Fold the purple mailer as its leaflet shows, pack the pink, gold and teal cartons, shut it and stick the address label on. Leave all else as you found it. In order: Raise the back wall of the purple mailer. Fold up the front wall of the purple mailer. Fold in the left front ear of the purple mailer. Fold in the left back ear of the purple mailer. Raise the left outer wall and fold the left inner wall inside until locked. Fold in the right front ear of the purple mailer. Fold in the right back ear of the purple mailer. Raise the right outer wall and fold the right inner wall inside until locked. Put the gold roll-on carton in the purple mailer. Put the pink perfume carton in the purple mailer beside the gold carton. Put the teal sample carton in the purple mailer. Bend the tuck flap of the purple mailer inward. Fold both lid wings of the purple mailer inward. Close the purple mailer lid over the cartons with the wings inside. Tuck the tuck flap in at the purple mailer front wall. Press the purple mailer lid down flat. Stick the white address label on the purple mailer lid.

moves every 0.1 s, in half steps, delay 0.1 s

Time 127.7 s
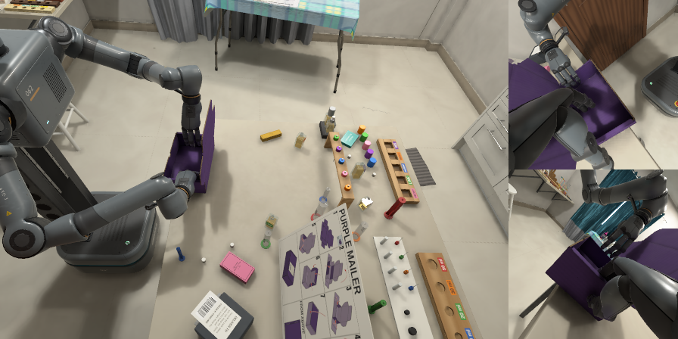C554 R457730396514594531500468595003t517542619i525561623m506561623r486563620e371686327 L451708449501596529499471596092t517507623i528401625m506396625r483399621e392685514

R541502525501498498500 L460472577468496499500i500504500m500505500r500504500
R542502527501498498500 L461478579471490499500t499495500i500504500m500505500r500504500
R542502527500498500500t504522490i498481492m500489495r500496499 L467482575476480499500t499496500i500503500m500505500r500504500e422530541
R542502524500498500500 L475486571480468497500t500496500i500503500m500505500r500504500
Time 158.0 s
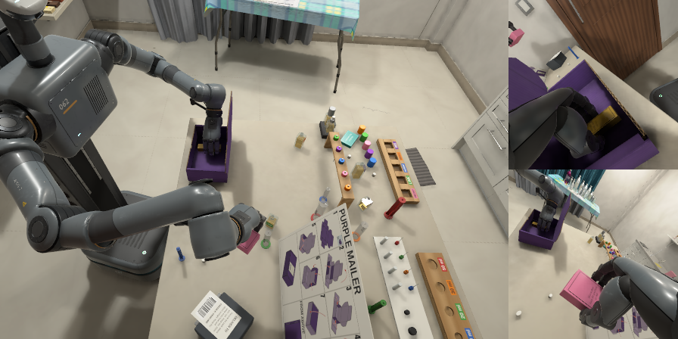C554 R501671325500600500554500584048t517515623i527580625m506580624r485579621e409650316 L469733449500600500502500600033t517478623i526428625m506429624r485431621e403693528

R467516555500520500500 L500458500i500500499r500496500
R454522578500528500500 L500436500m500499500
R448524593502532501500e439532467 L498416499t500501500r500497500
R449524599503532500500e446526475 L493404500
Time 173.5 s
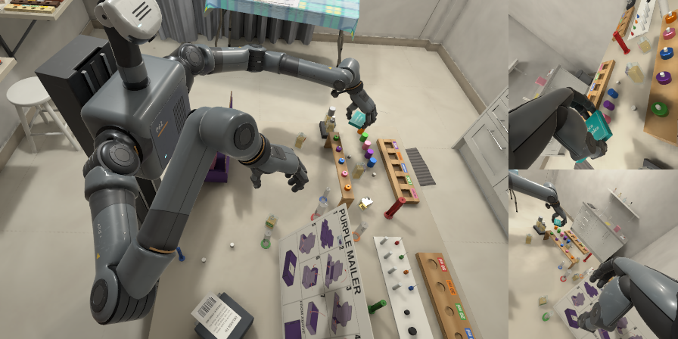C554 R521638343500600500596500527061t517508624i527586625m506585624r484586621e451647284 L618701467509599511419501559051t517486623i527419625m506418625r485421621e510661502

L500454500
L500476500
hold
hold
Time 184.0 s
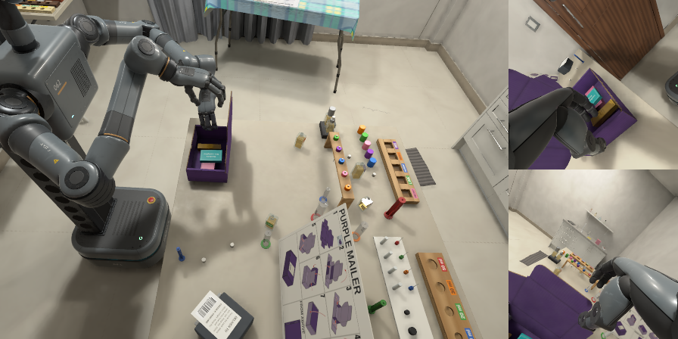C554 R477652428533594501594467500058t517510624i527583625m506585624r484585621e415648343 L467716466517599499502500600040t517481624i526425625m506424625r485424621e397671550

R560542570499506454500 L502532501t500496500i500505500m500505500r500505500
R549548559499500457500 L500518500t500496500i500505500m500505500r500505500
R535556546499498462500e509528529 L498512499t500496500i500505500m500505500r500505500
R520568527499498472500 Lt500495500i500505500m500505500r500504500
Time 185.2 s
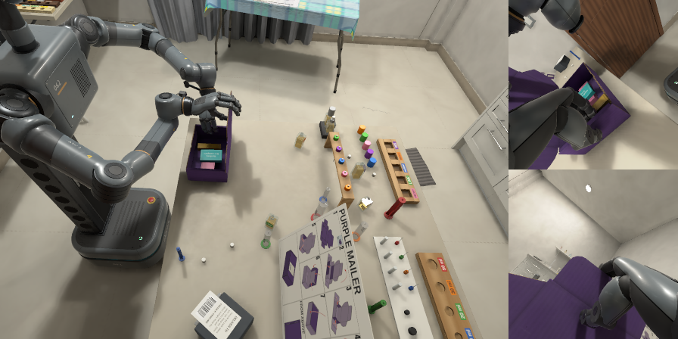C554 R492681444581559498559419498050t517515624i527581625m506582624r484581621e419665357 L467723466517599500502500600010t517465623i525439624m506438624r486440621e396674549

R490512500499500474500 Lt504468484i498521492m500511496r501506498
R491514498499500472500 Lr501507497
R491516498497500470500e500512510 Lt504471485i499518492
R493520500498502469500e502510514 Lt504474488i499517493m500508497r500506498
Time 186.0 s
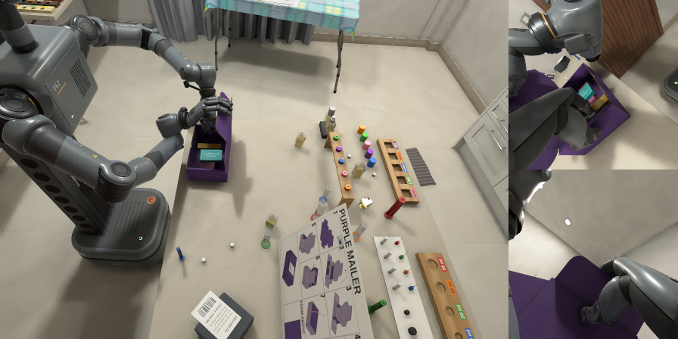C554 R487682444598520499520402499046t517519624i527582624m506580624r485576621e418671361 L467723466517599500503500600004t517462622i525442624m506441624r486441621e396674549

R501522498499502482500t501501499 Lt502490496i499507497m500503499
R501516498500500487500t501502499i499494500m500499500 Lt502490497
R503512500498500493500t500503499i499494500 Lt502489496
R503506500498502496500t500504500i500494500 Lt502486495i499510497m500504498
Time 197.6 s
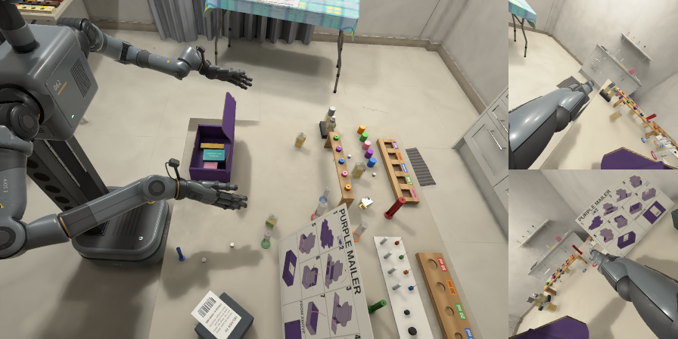C554 R489695382554532578575525439029t562601575i533641598m506652603r479641601e365675320 L491694495551532420423475441028t558397574i533357596m506347602r478356596e365694549

R494486525504502505500t497502499i500501499m500499500 L495486474496500505500
R488474546507502508500m500499500 L490474453492498507500e519506492
R484462565508502509500m500503496 L483464435491498508500
R481458576510504510500t500500499 L482456427492498511500
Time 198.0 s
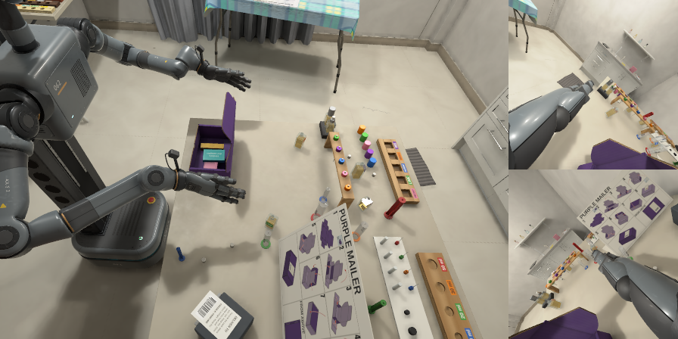C554 R488691389554531579573530439026t559603574i533643596m506648608r478644597e367675320 L490690487550531419425470441028t558397574i533357597m506347602r478356597e367694548

R480456577509504512500t501500500e542504514 L483456422490498513500
R483464572507502510500t499500500 L487464428493500510500
R491474563505500506500e537530530 L489476437495500506500
R496486549e527540535 L494486451
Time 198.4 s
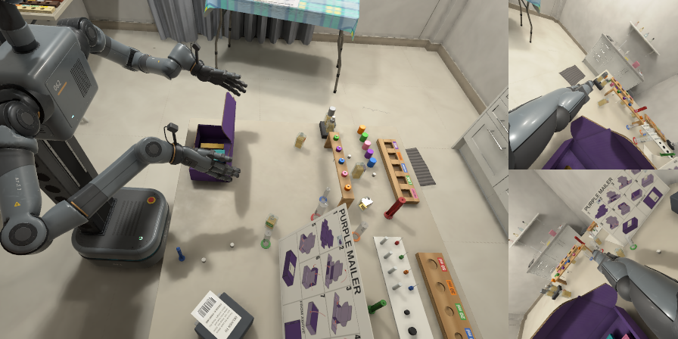C554 R484683405553530579569539439027t558603574i533643596m506649606r478644597e375677323 L486682472549530418428461443028t558397574i533357597m506347602r478356597e375697542

R498492533502500501500 L498494466497500500500
R499498522 L498500479
R499500514 L498502486
R494500511 L494500488
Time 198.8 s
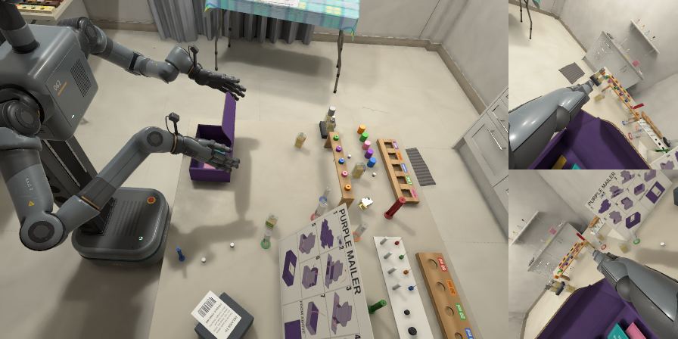C554 R484682412553529580568541439026t557603574i533643596m506649606r478644597e380683329 L485681465549529418428459443028t558397574i533357597m506347602r478356597e379699538

R487500510500502500500t501500500 L487498488500498500500
R482500514 L482498487
R481500516500504500500e496522515 L481500486500498500500e497504498
R481500518e497530520 L481500486500498500500e498504496
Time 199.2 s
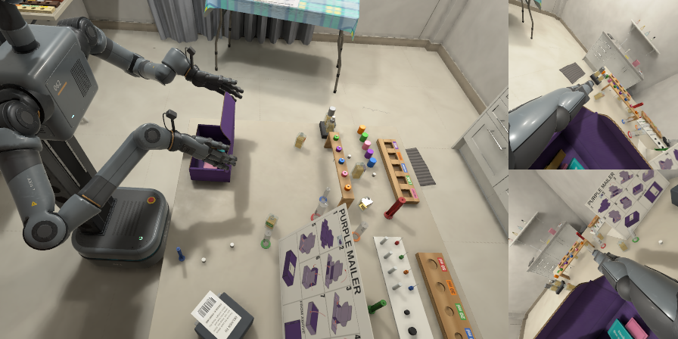C554 R481682415554530579568540438027t559603574i533643596m506650606r478645596e380684330 L482680462550529418429460442028t558397574i533357597m506347602r478356596e379700536

R484498521500502500500e498530523 L483500482500496500500r500499500e499506492
R488498523501502498500e501528526 L485500476
R489498524503502500500e503528530 L486498475500498500500
R490498527503502500500m500504495r500496505e505528531 L489500474499498502500
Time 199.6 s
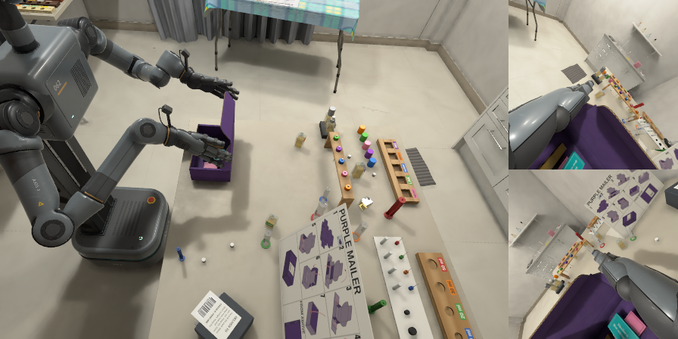C554 R478681418557530577566540436027t559603574i533643596m506650605r478648593e380690335 L479680459552530420431460440028t558397574i533357597m506347602r477350590e379701535

R491500528503502500500e506528532 L492500474497498500500r501506507
R494502528502502501500m500503495r501495506e507524530 L494502471r501506508
R495502526502502501500m500503495r501495506e509516524 L494502471497500500500r501507508
R498502526501502498500m500503495r501495505e509514524 L494502471497498500500r501507508
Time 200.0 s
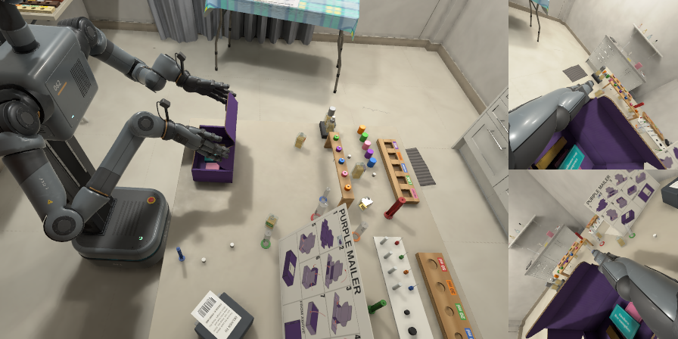C554 R476681424558530576564540435028t559603574i533643596m506652604r478645596e381696341 L477680454554530421432460438028t558397574i533357597m506347601r478352593e380703532

R498502526501502498500m500503495e509518532 L497502470497498500500r501508509
R501500526502504501500m500502495e508522536 L501500471497496500500
R501500526502504501500m500502494e509522539 L502500474498496499500r501505506
R502500527502504501500m500501497r500499502e510518537 L502500474498496499500r500503503
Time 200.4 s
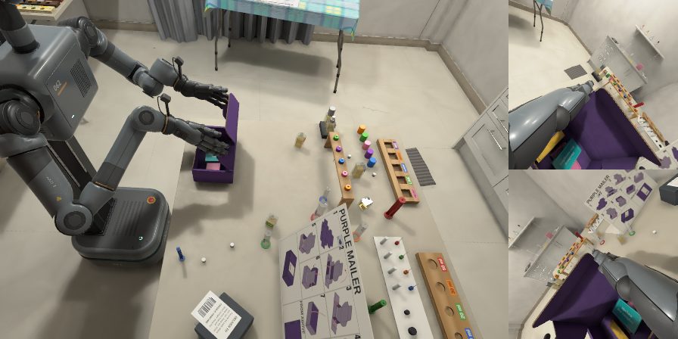C554 R476681429560530574562540433028t559603574i533643596m506653601r478643598e383699348 L476680448556530423435460436028t558397574i533357597m506347601r478358600e383704527

R504500525501506498500m500500501e513510532 L502500474500496500500r500502502
R503498522m500500502 L502498477500496500500r500502502
R502500517502504501500m500501500r500498502 L503500482r500501501
R502500501502500501500m500498503 L501500498r500500501
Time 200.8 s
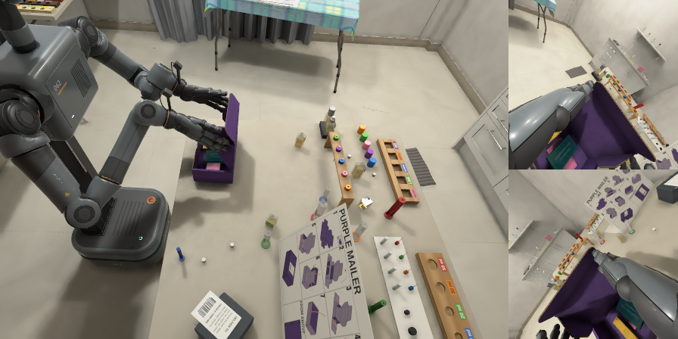C554 R477681434563530572560540431029t559603574i533643596m506655598r478643598e386702354 L477680444559530425437460434028t558397574i533357597m506347601r478358600e386705522

R499500482500496500500m500497504 L497500520498504499500r500500501
R497500458500492500500 L499500544498508499500i500500499r500501501
R501500438502488501500m500497503e460484440 L503500562499512502500r500501500
R508500429503488500500m500499500r500499500e457476433 L512500571499512502500
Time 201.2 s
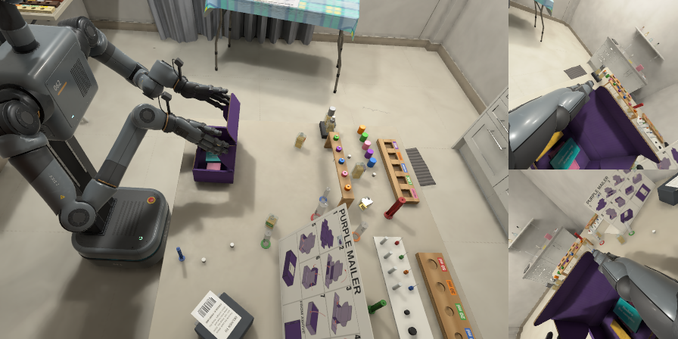C554 R476681428561530574562540433028t559603574i533643596m506653602r478643599e383702351 L477680450556529423434460437028t558397574i533358597m506347601r478358600e383705525

R517500428501488498500m500500499r500500499 L519500572500510500500r500498498
R524500431500490500500r500502498 L527500570500508500500r500498498e481476548
R532500434500494500500m500501499 L535500566500506500500r500498498e491472543
R532500444500496500500 L533500557500504500500
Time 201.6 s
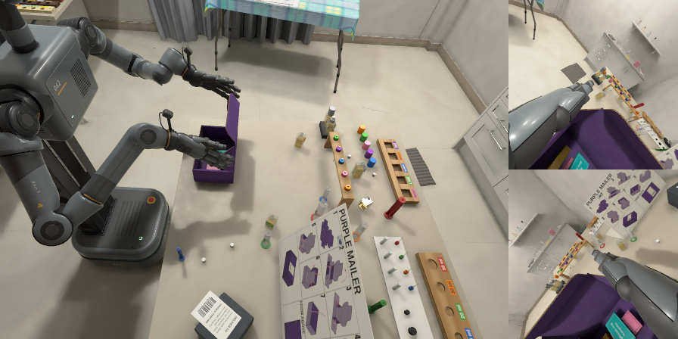C554 R480681413554529579567541439028t559603574i533643596m506652601r478644597e376696339 L481680464550529419430459442028t558397574i533357596m506347601r478356598e378701537

R525502456 L528500543500502500500
R514502471 L515500526
R506500489498500499500
L500500503
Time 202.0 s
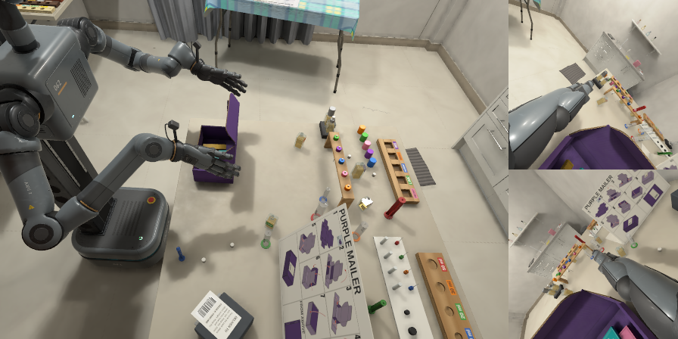C554 R485682405553529580568541440028t559603574i533643596m506653601r478644597e374692334 L486680472549529418429459443028t558397574i533357596m506347601r478356597e377697542

hold
R500500500
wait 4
Li500500501
Lt515511505i500502503m500501501
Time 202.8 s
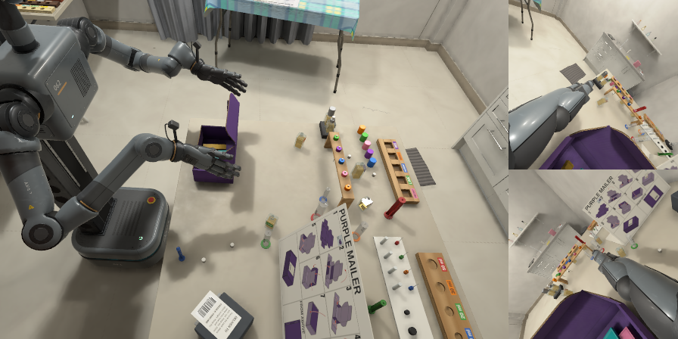C554 R485682405553529580569540439028t559603574i533643596m506653601r478644597e374692334 L486680472549529418429459443028t558397574i533357596m506347601r478356597e377697542

Lt528543522i499506506m500505504r500502502
Lt516581538i499510508m500511505r501506504
Lt474609537m500516504r501511506
Lt438600517i499507505m500515502r501511505
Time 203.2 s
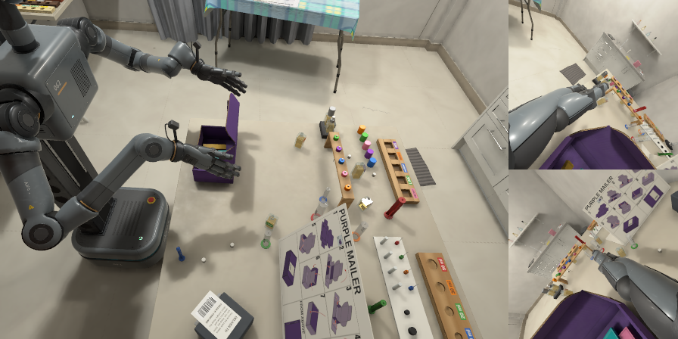C554 R485682405553529579569540439028t559603574i533643596m506653601r478644597e374692334 L486680472549529418429459443046t579418585i533361600m506350604r478357598e377697542

Lt444565499i500504502r501507502
Lt466533489m500505500
Lt486516489
Lt492506494
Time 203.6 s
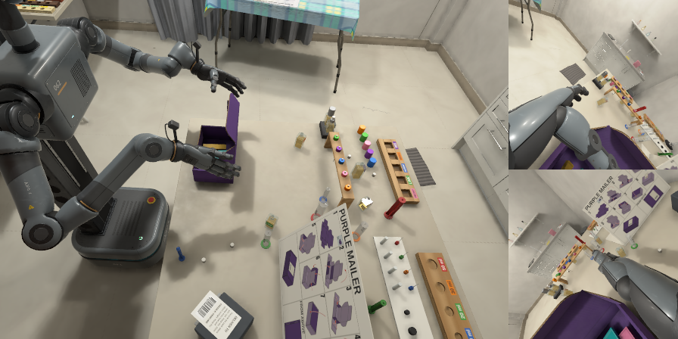C554 R485682405553529579569540439028t559603574i533643596m506653601r478644597e374692334 L486680472549529418429459443096t524531613i532370606m506368608r479369604e377697542

Rt511494501i500499501m500499501 Lt496502497
Rt526468516i499495505m500495504r500498502
Rt522430534i499490508m500491505r500497502
Rt487398541i499489508m500485505r501491505
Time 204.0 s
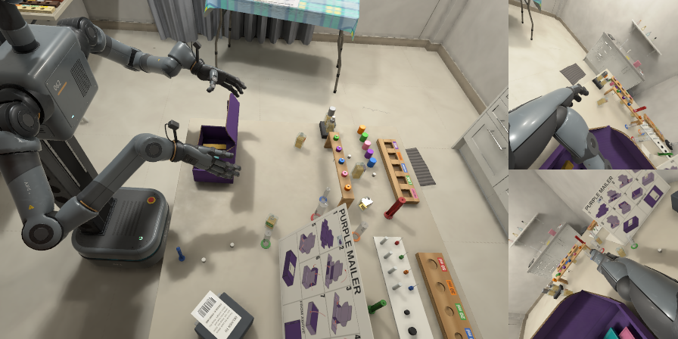C554 R485682405553529579569540439033t569596577i533641598m506651602r478644597e374692334 L486680472549529418429459443096t517537607i532370606m506369608r479369604e377697542

Rt438388520i499492505m500486502r501491504
Rt441424505
Rt460457489m500494500r500496501
Rt486484489m500497500r500497501
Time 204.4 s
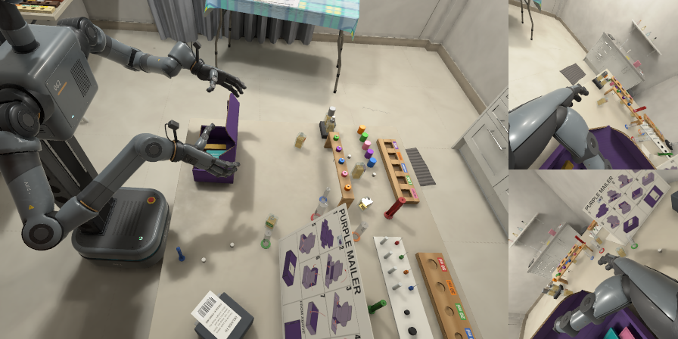C554 R485682405553529579569540439096t547489619i532630606m506635608r479635603e374692334 L486680472549529418429459443096t517537606i532370606m506369608r479369604e377697542

Rt491490491
hold
hold
R504502495501496498500t498501500i500498502m500498501r500498502 L505504504500506497500t499499501i500502502m500501501r500502502
